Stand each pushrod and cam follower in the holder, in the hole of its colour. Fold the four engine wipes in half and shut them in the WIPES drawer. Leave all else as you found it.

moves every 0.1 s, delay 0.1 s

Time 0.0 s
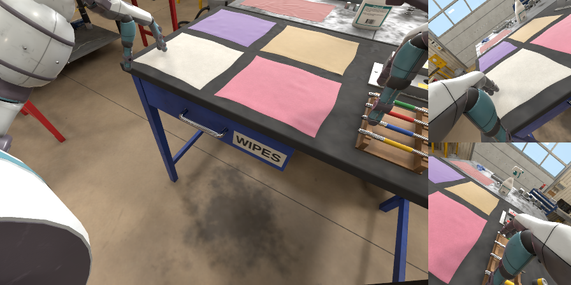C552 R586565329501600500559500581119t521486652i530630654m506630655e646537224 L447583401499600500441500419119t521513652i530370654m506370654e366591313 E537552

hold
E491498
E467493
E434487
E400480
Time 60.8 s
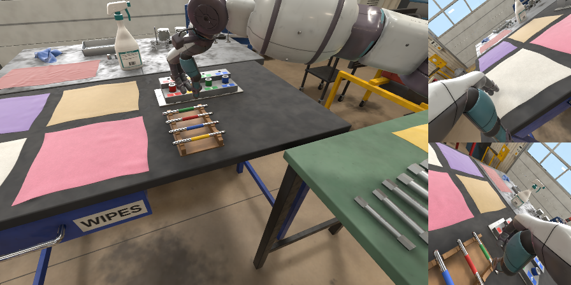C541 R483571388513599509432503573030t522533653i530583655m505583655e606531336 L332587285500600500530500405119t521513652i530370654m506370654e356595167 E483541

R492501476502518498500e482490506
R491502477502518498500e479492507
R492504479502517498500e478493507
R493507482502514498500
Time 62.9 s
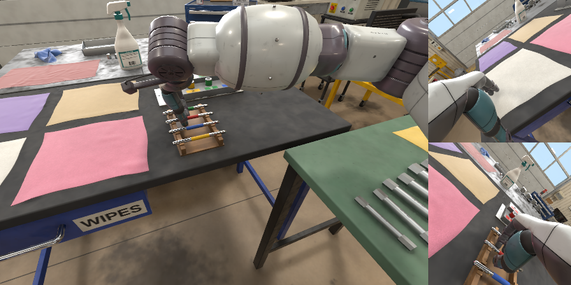C541 R478585374519598508465500594014t522540653i530575655m505573654e593532340 L332586285500600500530500405119t521513652i530370654m506370654e356595167 E483541

Rt499504500i500494500m500495500
Rt500505500i500494500m500501500
Rt500501500
Rt501507498i500495498m501496499
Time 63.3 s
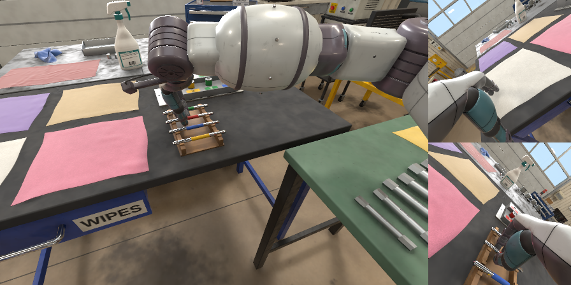C541 R478585374519598508465500594007t521543654i530570656m505571655e593532340 L332586285500600500530500405119t521513652i530370654m506370654e356595167 E483541

Rt502515494i500490495m501493497
Rt502521492i500486493m501491496
hold
Ri499486495m500493497
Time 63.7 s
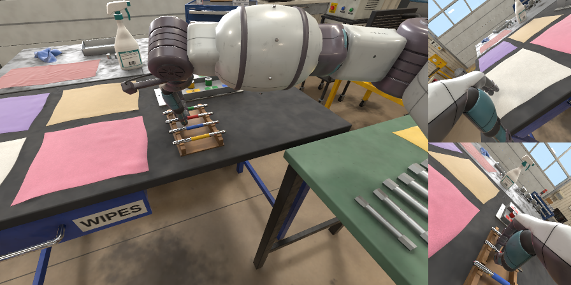C541 R478585374519598508465500594004t522545653i530568654m506570654e593532340 L332586285500600500530500405119t521513652i530370654m506370654e355595167 E483541

hold
hold
R500495500
R500489500
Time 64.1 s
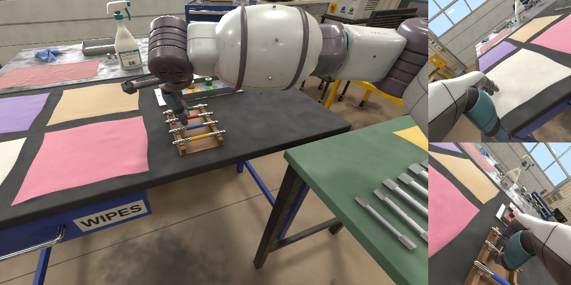C541 R478585374519598508465500593004t521545653i530568655m506570654e593532340 L332586285500600500530500405119t521513652i530370654m506370654e356595167 E483541

R500479500
R500472502499500502500
R499472509498500507500e510492496
R499479516496501512500e514498495
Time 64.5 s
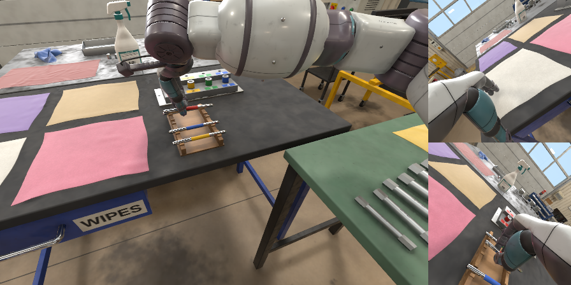C541 R477576374517598507464500593004t521545653i530568655m506570654e594529340 L332586285500600500530500405119t521513652i530370654m506370654e356595168 E483541

R499483521494501514500
R498486522494500515500
R498485522495500516500
R498486521495500517500
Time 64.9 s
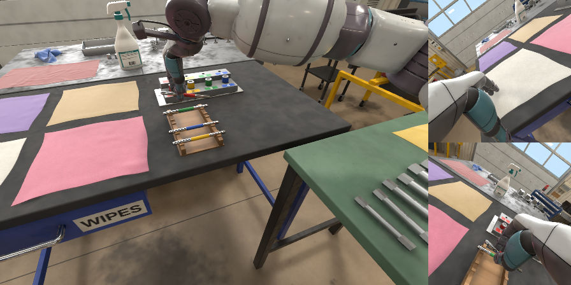C541 R475568384493600497465500594004t521545653i530568655m506570654e601532337 L332586285500600500530500405119t521513652i530370654m506370654e356595167 E483541

R498485521494500517500
R498486522494500516500
R498487522495500516500e510510496
R498487521495501517500e510510496
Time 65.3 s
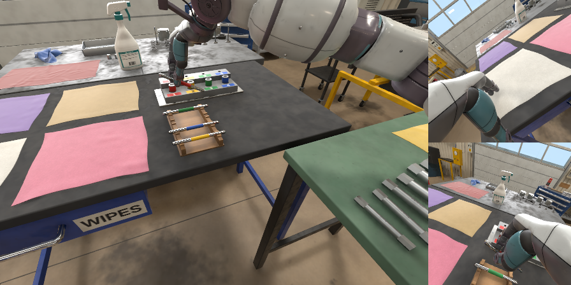C541 R473562392473596489465501594004t521545653i530568655m506570654e605536336 L332586285500600500530500405119t521513652i530370654m506370654e356595167 E483541

R498486521494501517500
R498487521494500516500
R497488522495500516500
R497490522495500516500
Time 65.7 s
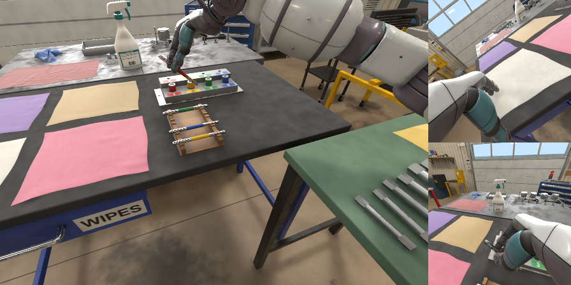C541 R471555401451585481465501594004t521545653i530568655m506570654e607540335 L332586285500600500530500405119t521513652i530370654m506370654e355595167 E483541

R496493522494500516500
R494495523494501517500e495517501
R493498523495501517500e494518501
R493498523495500516500
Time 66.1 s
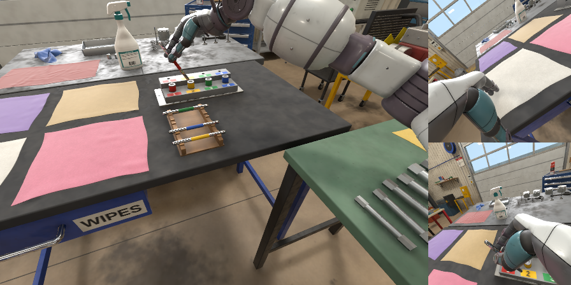C541 R468552410432569474465501594004t521545653i530568655m506570654e606548336 L332586285500600500530500405119t521513652i530370654m506370654e356595167 E483541

R493499523495500516500
R493498523495501516500
R493499523494501516500
R492498522494501516500
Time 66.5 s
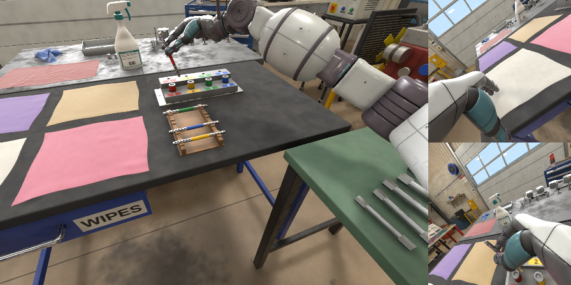C541 R464550420418549469465500594004t521545653i530568655m506570654e600557337 L332586285500600500530500405119t521513652i530370654m506370654e356595167 E483541

R492499521495501515500
R493499519496500514500
R494503516496500512500e481517501
R495507514497501509500
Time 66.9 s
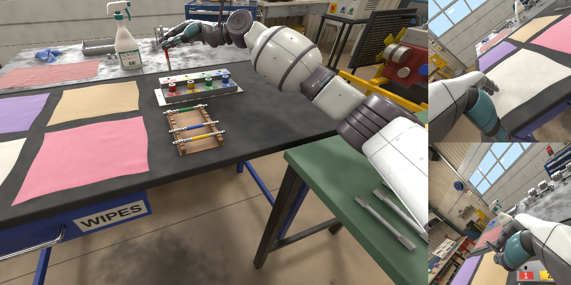C541 R461549429410528466465500594004t521545653i530568655m506570654e591567338 L332586285500600500530500405119t521513652i530370654m506370654e356595167 E483541

R497510511498501505500
R497512507
R498509505
R499506503
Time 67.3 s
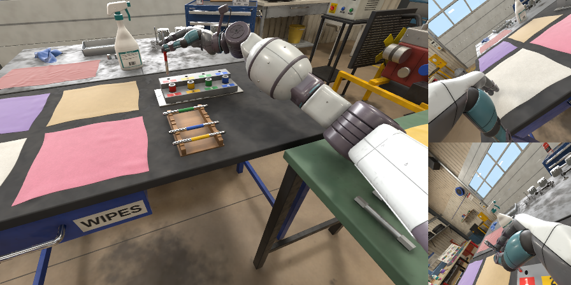C541 R459553433408521466465500594004t521545653i530568655m506570654e585572338 L332587285500600500530500405119t521513652i530370654m506370654e356595167 E483541

R500503501t503519494m501492497
R500501500
hold
hold
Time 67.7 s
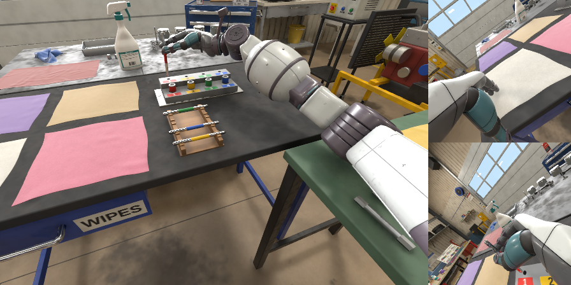C541 R459554434408521466465500594004t522544653i530568655m506569655e584573338 L332587285500600500530500405119t521513652i530370654m506370654e356595167 E483541

Re503496501
Re508487502
R500499499e511481503
Re511479503
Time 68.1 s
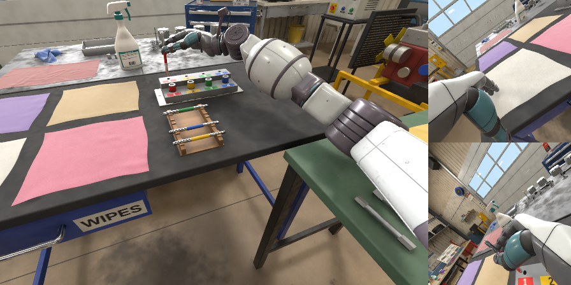C541 R459554433408521466465500594004t522544653i530568655m506569655e587568339 L332586285500600500530500405119t521513652i530370654m506370654e356595167 E483541

Re510479502
Re508478502
Re507479502
R500500500e506480502
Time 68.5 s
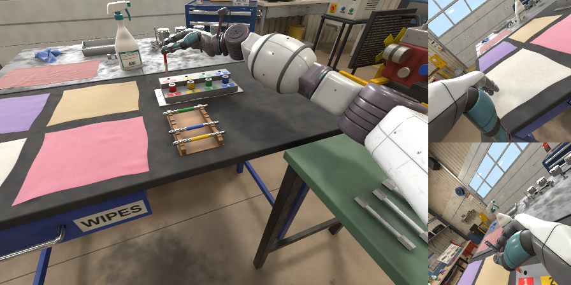C541 R459554433408521466465500594004t522544653i530568655m506569655e590561339 L332587285500600500530500405119t521513652i530370654m506370654e356595167 E483541

Re504484502
hold
hold
hold
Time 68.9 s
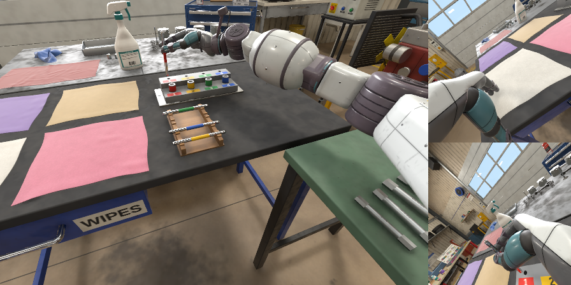C541 R459554433408521466465500594004t522544653i530568655m506569655e591555340 L332586285500600500530500405119t521513652i530370654m506370654e356595167 E483541

hold
R500501500
R499502501501500499500
R499504501e497504500
R499504501501500498500e497505500
R499504501
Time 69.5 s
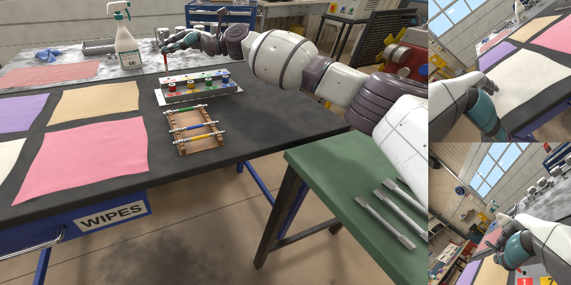C541 R458555434409522466465500594004t522544653i530568655m506569655e591556340 L332586285500600500530500405119t521513652i530370654m506370654e356595167 E483541

R499501501500500499500
hold
hold
hold
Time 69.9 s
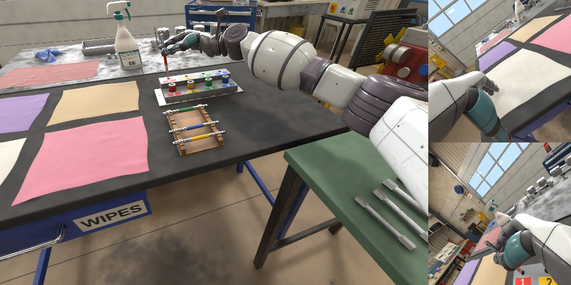C541 R458556434409524466465500594004t522544653i530568655m506569655e590556340 L332586285500600500530500405119t521513652i530370654m506370654e356595167 E483541

R500501500
R500503500
R500504499
R500505499
R501505500
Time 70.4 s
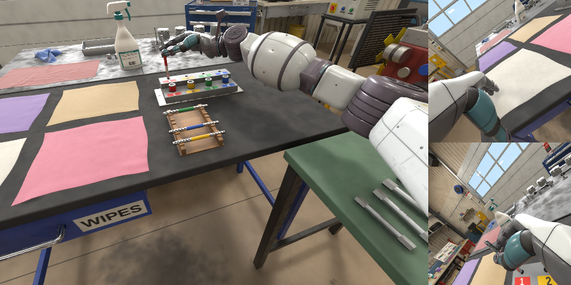C541 R458557434409524466465500594004t522544653i530568655m506569655e590557340 L332586285500600500530500405119t521513652i530370654m506370654e356595167 E483541

R500505500
R500505500
R500506500
R500506500
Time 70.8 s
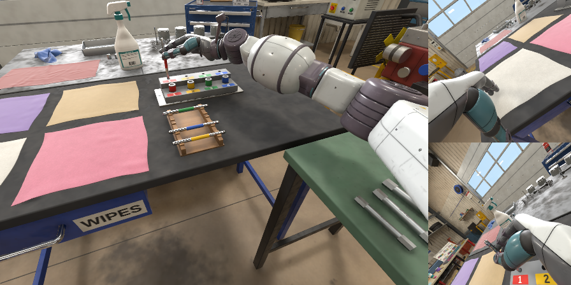C541 R458559434409524466465500594004t522544653i530568655m506569655e590558340 L332586285500600500530500405119t521513652i530370654m506370654e356595167 E483541

R500505500
R500504500
R500505500
R500506500t504520493
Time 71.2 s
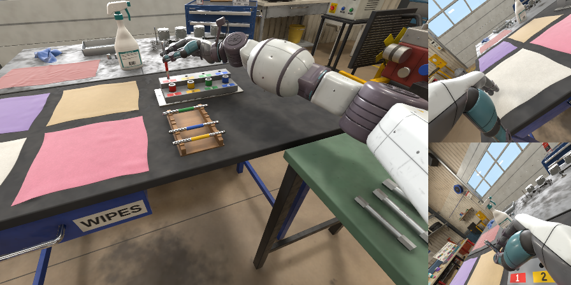C541 R458562434409524466465500594004t522544653i530568655m506569655e590560340 L332586285500600500530500405119t521513652i530370654m506370654e356595167 E483541

R500506500
R500505500
R500505500
R500505500
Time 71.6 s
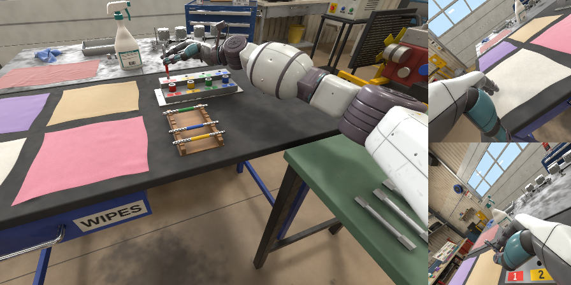C541 R458564434409524466465500594004t522544653i530568655m506569655e589562339 L332586285500600500530500405119t521513652i530370654m506370654e356595167 E483541

R500505500
R500505500
R500505499
R500505499
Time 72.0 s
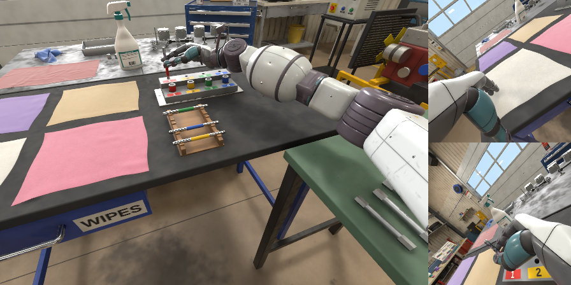C541 R458567434409524466465500594004t522544653i530568655m506569655e589563339 L332586285500600500530500405119t521513652i530370654m506370654e356595167 E483541

R500505500
R500505500
R500503500
R500503500
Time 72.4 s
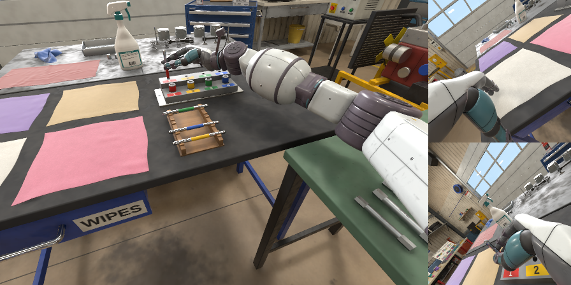C541 R458568434409524466465500594004t522544653i530568655m506569655e589565339 L332586285500600500530500405119t521513652i530370654m506370654e356595167 E483541

R500500500
hold
hold
hold
hold
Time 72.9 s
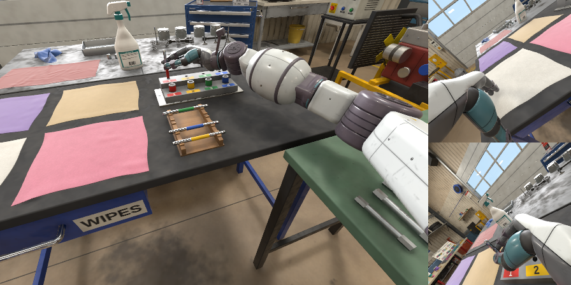C541 R458568434409524466465500594005t522544653i530568655m506569655e589565339 L332586285500600500530500405119t521513652i530370654m506370654e356595167 E483541

hold
Rt501510497i500493497m500496498
Rt499500500i500499500m500499500
Rt500499500i500501500m500501500
hold
Rt500500499i500501500m500501500
Rt500499500i500501500m500501500
Rt500495500i500505500m500506500
Rt500491500i500511499m500511499
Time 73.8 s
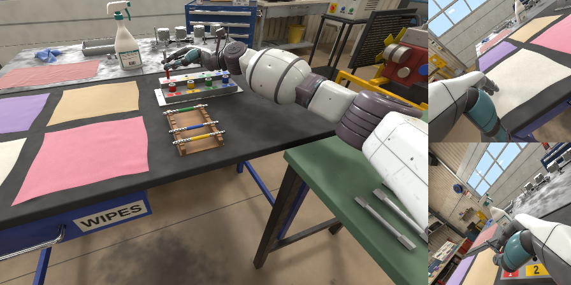C541 R458568434409524466465500594009t522541653i530571655m506571655e589565339 L332586285500600500530500405119t521513652i530370654m506370654e356595167 E483541

Rt500490500i500512500m500511500
Rt499494500
Rt499499500
hold
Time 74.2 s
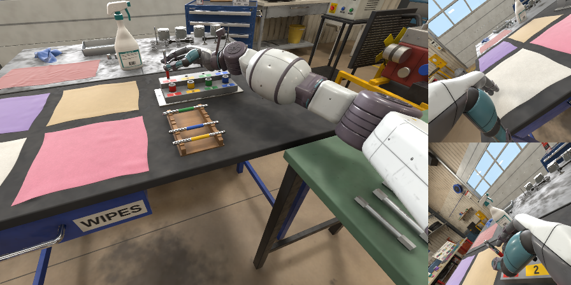C541 R458568434409524466465500594030t521532653i530583655m506583655e589565339 L332586285500600500530500405119t521513652i530370654m506370654e356595167 E483541

Rt500501500
Rm499500500
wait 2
R504497502
R509493503
R518486506
